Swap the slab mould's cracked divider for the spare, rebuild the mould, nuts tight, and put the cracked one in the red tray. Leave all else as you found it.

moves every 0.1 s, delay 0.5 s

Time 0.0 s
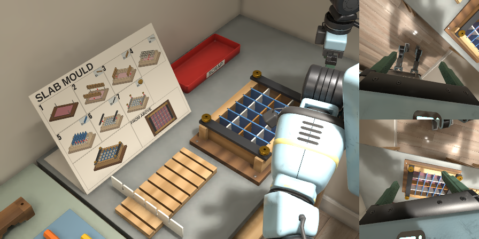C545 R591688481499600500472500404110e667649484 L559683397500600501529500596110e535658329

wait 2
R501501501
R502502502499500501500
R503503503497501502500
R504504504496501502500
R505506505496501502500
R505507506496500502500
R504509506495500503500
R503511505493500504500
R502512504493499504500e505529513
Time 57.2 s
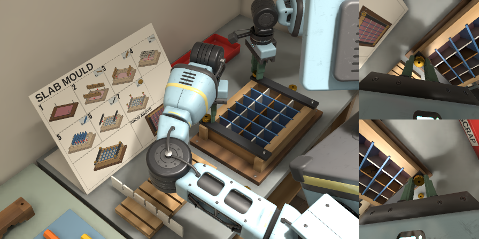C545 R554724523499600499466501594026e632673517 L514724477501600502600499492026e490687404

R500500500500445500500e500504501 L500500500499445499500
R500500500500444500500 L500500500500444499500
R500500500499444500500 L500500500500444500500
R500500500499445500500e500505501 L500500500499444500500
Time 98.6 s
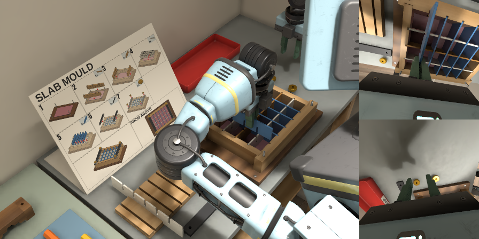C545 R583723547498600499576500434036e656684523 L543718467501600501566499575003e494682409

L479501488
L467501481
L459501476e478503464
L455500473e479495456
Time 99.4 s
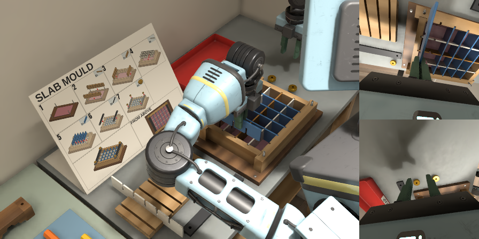C545 R583723547498600499576501434036e656684523 L535716462501600501566499575003e489678401

L491529495
L499528499
L500522500
L500512500
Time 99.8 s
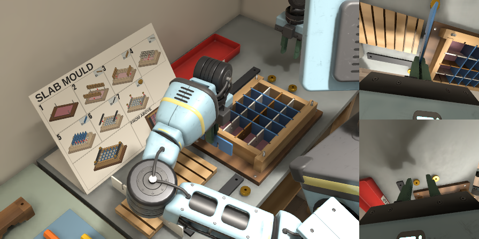C545 R583723547498600499576501434036e656684523 L515717451501600501565499576003e481679383

L501504500
hold
hold
hold
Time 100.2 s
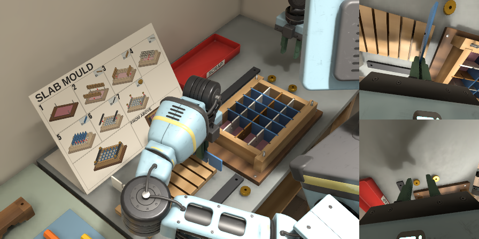C545 R583723547498600499576500434036e656684523 L509728447501600500565500576003e478685377

hold
hold
L499504503
L499508504
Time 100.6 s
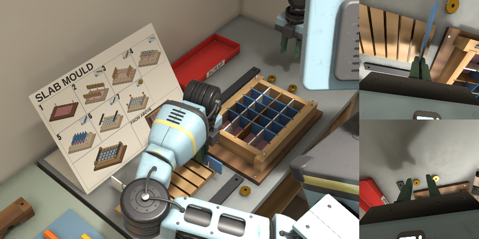C545 R583723547498600499576500434036e656684523 L509731447501600500565499576003e478687377

L499509503
L500507501
L500506500
L500506500
L500506500
L500506500
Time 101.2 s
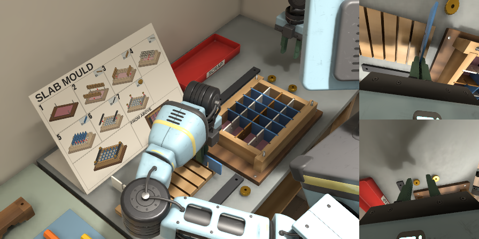C545 R583723547498600499576501434036e656684523 L509733448501600500565500576003e478687378

L500505500
L500504500
hold
L500501500
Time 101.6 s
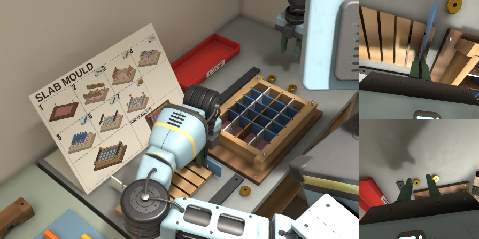C545 R583723547498600499576501434036e656684523 L509736448501600500565499576003e478689378

L500501500500500500500
hold
L500501500500500500514
hold
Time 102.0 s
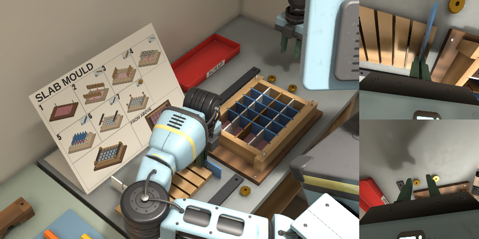C545 R583723547498600499576501434036e656684523 L509738448501600500565499576003e478690378

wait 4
L500499500
L500495500
L500490500
L500482500
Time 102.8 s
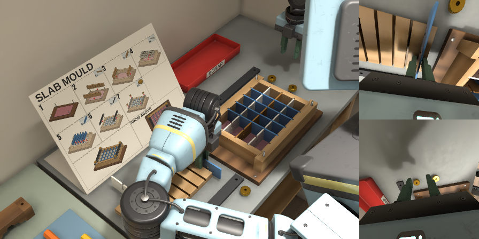C545 R583723547498600499576500434036e656684523 L509738448500600500565499576017e478690378

L500475500e501486501
Re499499500 L501466501e503481502
L505463504e505480507
L518472512e508483518
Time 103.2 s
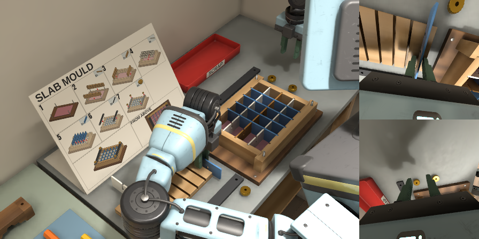C545 R583723547498600499576500434036e656684523 L509737448500600500565499576017e478690377

L533484521
L540495526
L542498528
L542500527
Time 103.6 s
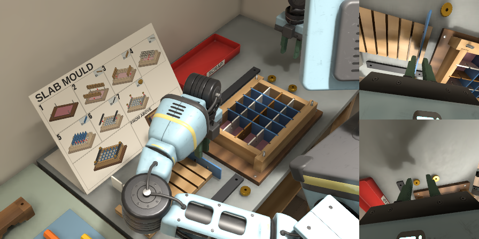C545 R583723547499600499576500434036e656683523 L509727449500600501565499576017e479684378

L542500527501501500500
L542500527e525494536
L540502526e526493533
L532511521
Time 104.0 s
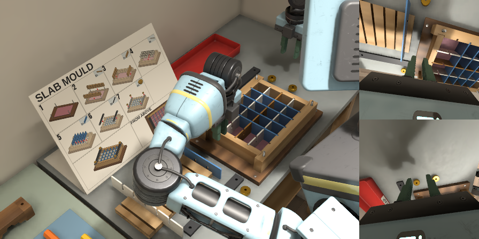C545 R583723547499600499576500434036e656683523 L523718458500600500565500576017e484678390

L522521514
L511527507
L503527502
L500524500
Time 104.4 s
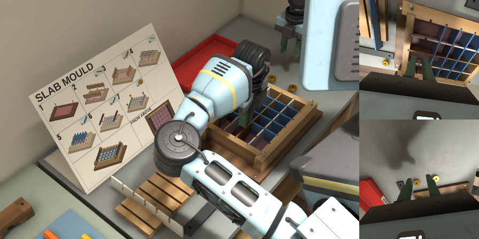C545 R583723547499600499576500434036e656683523 L542718469500600501566499575017e494676406

L499518500
L500511500
hold
hold
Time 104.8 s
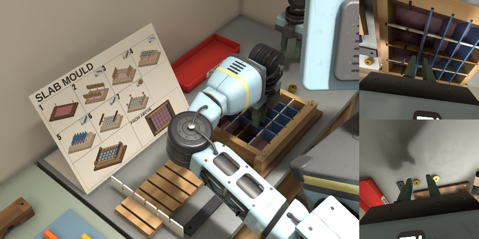C545 R583723547499600499576500434036e656683523 L550726474500600501566499575017e500679415

hold
hold
hold
hold
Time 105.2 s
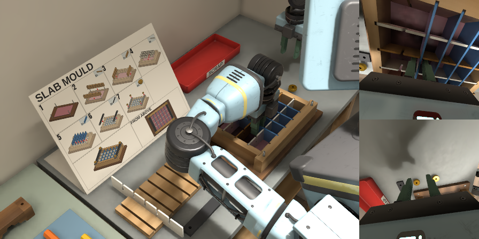C545 R583723547498600499576500434036e656683523 L550734474500600501566499575017e499683415

hold
L500500500500500500483
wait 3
L500499500
L500496500
L500492500
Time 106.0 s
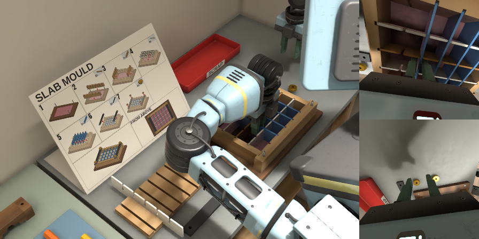C545 R583723547498600499576500434036e656683523 L550734474500600501566499575009e499683415

L500484500
L500477500
L500471500
L499470500
L500473500
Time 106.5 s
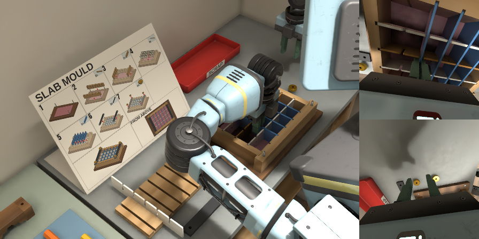C545 R583723547498600499576500434036e656683523 L550733474501600501566499575003e499683415

L500479500
L500489500
hold
L500500500
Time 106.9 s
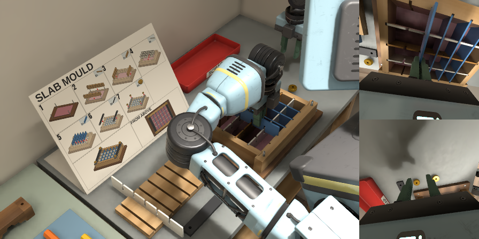C545 R583723547498600499576500434036e656683523 L550724474500600501566499575003e500679415

hold
L498500499
L492500494e494497492
L483500488
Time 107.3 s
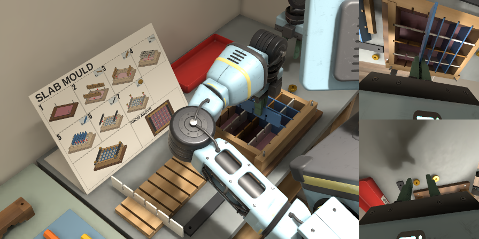C545 R583723547498600499576500434036e656683523 L550715474501600501566499575003e501674415

L472500480
L464500474
L460501472
L459501471
L458500470e478504459
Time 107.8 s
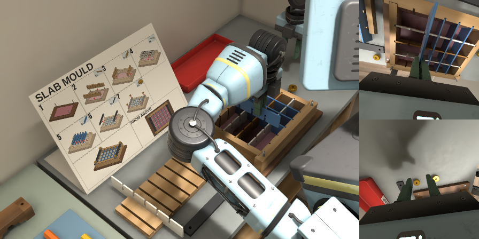C545 R583723547498600499576501434036e656683523 L549715474500600501566499575003e500674413

L458500470499499500500e481504459
L459500470e484504459
L460502471
L465510475
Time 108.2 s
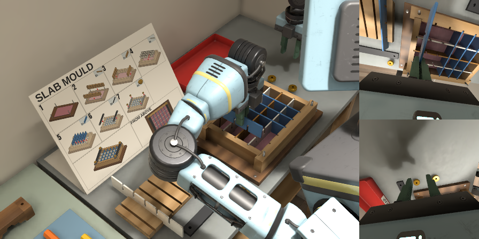C545 R583723547498600499576501434036e656683523 L536715465501600501566499575003e490676401

L471519480
L484526489
L495528497
L500525500
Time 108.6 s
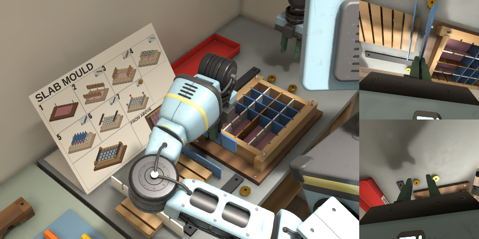C545 R583723547498600499576501434036e656683523 L516716451501600501565499576003e481678383

L501520500
L500511500
hold
hold
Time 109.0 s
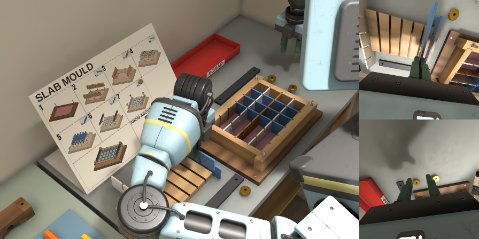C545 R583723547498600499576500434036e656683523 L504723442501600501565499576003e477684371

hold
L500500500
hold
hold
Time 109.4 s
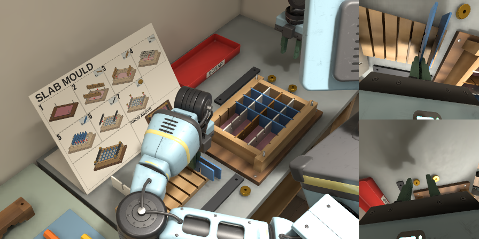C545 R583723547498600499576500434036e656683523 L504731442500600500565499576003e477688370

L500503500
L500507500500500501500
L500508500
L500506500
L500505500
L500505500
L500506500
